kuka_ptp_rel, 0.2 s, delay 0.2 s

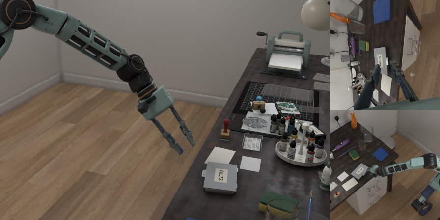R joints 24 37 -23 92 -34 32 -30, 430 -527 119, -3 -65 -76, -29 73 -61, 34. Torso joints 223. Camera -649 -816 721, 87 29 -40, 33 -94 4

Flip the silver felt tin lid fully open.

PTP_REL {A1 3.46, A2 1.81, A3 2.23, A4 -1.67, A5 2.92, A6 -1.91, A7 -0.61}
